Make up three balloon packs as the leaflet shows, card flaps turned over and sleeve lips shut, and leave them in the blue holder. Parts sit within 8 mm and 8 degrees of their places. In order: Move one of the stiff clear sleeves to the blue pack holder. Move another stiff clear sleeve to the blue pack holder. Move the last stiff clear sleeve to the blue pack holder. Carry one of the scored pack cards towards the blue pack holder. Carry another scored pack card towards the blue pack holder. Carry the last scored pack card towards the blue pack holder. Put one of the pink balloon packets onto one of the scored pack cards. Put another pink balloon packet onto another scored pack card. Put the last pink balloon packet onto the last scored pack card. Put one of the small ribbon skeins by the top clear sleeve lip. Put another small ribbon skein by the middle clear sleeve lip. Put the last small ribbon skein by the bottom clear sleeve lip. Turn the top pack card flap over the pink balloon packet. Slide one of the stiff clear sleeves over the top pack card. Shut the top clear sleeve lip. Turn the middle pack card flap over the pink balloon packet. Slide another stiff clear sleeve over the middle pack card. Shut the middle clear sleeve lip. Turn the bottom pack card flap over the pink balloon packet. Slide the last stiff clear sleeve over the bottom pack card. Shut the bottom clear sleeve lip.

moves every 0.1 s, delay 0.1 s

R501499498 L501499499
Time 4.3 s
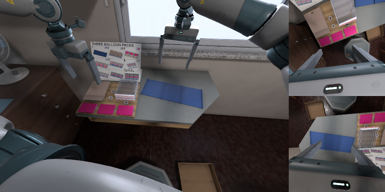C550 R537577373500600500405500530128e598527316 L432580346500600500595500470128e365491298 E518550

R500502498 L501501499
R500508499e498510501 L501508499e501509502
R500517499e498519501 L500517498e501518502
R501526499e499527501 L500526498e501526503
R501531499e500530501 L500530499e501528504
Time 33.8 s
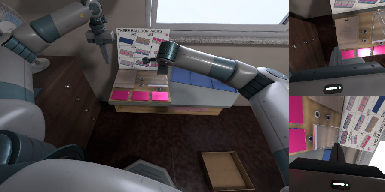C550 R524593395503571570503429571001e600561317 L444590396500600500600500496000e382544341 E518550

R504453555
R509459556
R526469544501503500500
R545479526501506500500
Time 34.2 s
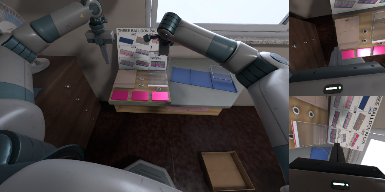C550 R526577415504571570503430571001e592547320 L444590396500600500600500496000e382544341 E518550

R562490503502508500500
R569499486501509500500
R572504476501509500500
R571505474500509500500
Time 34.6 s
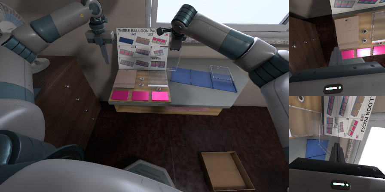C550 R545575415510571570509429570001e600546317 L444590396500600500600500496000e382544341 E518550

R571506479500509500500
R572505488500508500500
R570505503500506500500
R568505517500504500500
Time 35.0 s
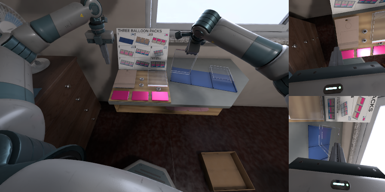C550 R571577410517570569517429568001e620549306 L444590396500600500600500496000e381544341 E518550

R565505529
R564504535
R562503538
R562503538
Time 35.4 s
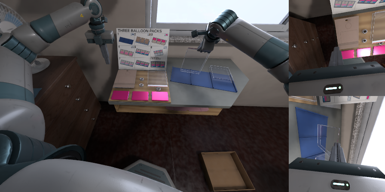C550 R590579420518571568518429569001e623550304 L444590396500600500600500496000e381544341 E518550

R561503538
R559504536
R547511526
R533519510
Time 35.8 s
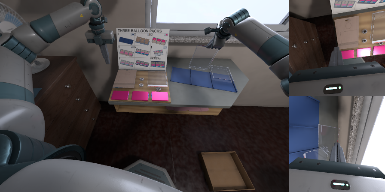C550 R610581432518571568518430569001e621549305 L443590396500600500600500496000e381544341 E518550

R513522485
R499519463
R489515444
R484514435
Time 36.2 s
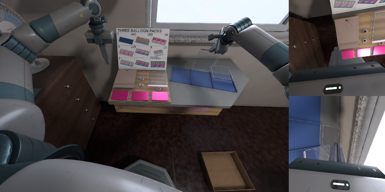C551 R614587428518570569518429568001e625553302 L443590396500600500600500496000e381544341 E518550

R483519431
R482523432
R483530436
R484539443
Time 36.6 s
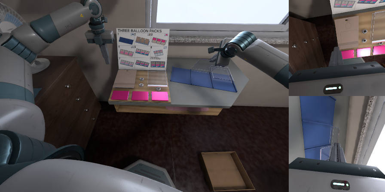C550 R608595403518570569518428567001e641560285 L443590396500600500600500496000e381544341 E518550

R491547466
R497551492
R505549519
R509542535
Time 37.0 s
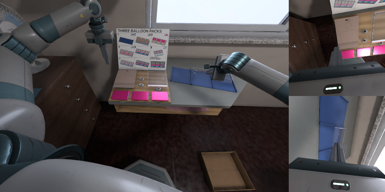C550 R606611398518570569518429568001e643569281 L443590396500600500600500496000e381544342 E518550

R509532537
R508522530
R505512517
hold
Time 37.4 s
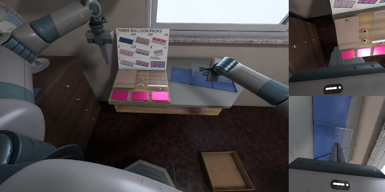C550 R609620407518571568518429568001e638573286 L443590396500600500600500496000e381544341 E518550

hold
R500499500
hold
hold
hold
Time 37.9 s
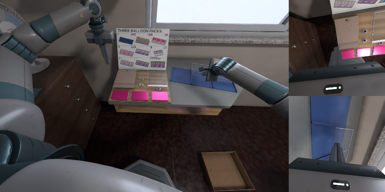C550 R609621409518570569518429568001e637573287 L443590396500600500600500496000e381544341 E518550

hold
R500504498
R500509498
R500513498
R500512499
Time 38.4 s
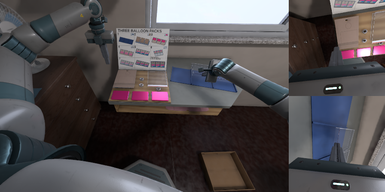C550 R609624409518571569518429568001e637575287 L443590396500600500600500496000e381544341 E518550

R500508499
R500504499500500500515
hold
hold
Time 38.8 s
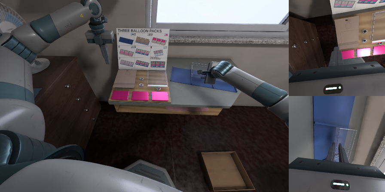C550 R609626409518571568518429568016e636576287 L443590396500600500600500496000e381544341 E518550

hold
R499497497
R498490491
R494481482
R483475474500499500500
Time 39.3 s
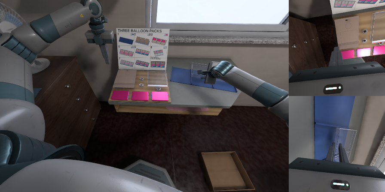C550 R609625407518571569518429568016e637576286 L443590396500600500600500496000e381544341 E518550

R469475469500498500526
R453481471500497500500
R442488476499497500500
R435493479499496500500
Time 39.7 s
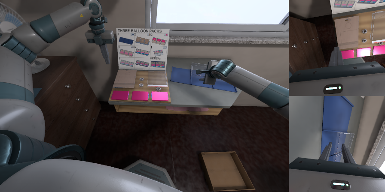C550 R595617397516570569516429569042e638574285 L443590396500600500600500496000e381544341 E518550

R433495481499496500500
R433496480500495500500
R433496480500495500500
R433496480500495500500
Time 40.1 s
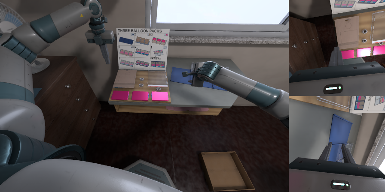C550 R576616392513571569513429570042e633575290 L444590396500600500600500496000e381544341 E518550

R433496481500496500500
R433496481500496500500
R433496481500496500500
R433496480500495500500
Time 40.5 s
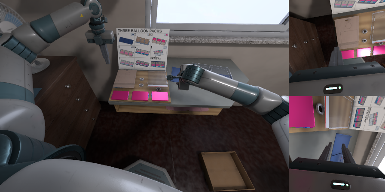C550 R550615385510571570509429570042e620578301 L444590396500600500600500496000e382544341 E518550

R434496480500495500500
R434496480500495500500
R435497482500496501500
R440506490500496501500
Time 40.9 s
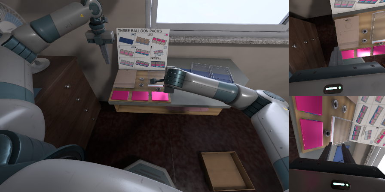C550 R531614379506571571505429570042e609579308 L444590396500600500600500496000e382544341 E518550

R449515499500497500500
R467522508500498500500
R483521511
R495514509
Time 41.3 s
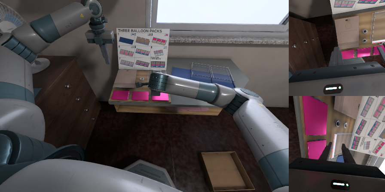C550 R515619379504571571503429571042e595582314 L444590396500600500600500496000e382544341 E518550

R499506504
hold
R500500499500499500500
hold
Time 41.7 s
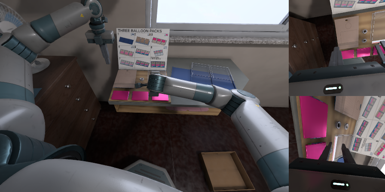C550 R514622381503571571503429571042e594584314 L444590396500600500600500496000e382544341 E518550

hold
hold
R501505504
R501510509
R502510512
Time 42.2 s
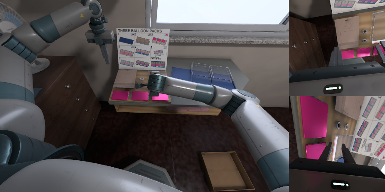C550 R514622382503571571503429571042e594584313 L444590396500600500600500496000e382544341 E518550

R501505512
R501500509
hold
hold
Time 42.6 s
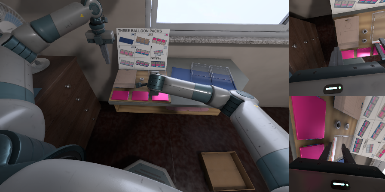C550 R515625386503571571502429571042e593584313 L444590396500600500600500496000e382544341 E518550

hold
R501499499500500501460
R501499499500500501460
R500499499500500501473
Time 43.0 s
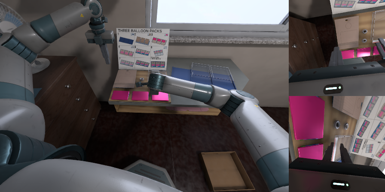C550 R515625387503571571503429571013e593584313 L444590396500600500600500496000e382544341 E518550

hold
R500496498
R500482497
R501465498
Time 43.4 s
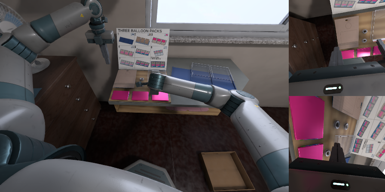C550 R515624386503571570503430571001e594584313 L444590396500600500600500496000e382544341 E518550

R501447505
R501438515
R501436527
R502438538
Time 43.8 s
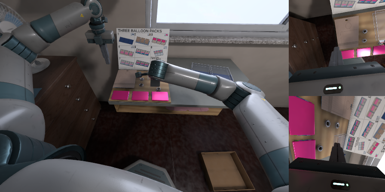C550 R515608389502571571503429571001e593576316 L444590396500600500600500496000e382544341 E518550

R503443546
R503447551
R505454556
R510459556501500500500
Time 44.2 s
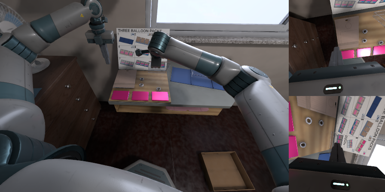C550 R515589405503571570503430571001e589562320 L444590396500600500600500496000e382544341 E518550

R528468544501503500500
R547475526501505500500
R563485504502507500500
R571492488501508500500
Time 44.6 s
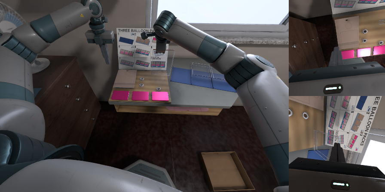C551 R528579419506571570506430571001e590552321 L444590396500600500600500496000e382544341 E518550

R573496479501508500500e551507481
R573497477500508500500
R572498478500508500500
R571499483500509500500
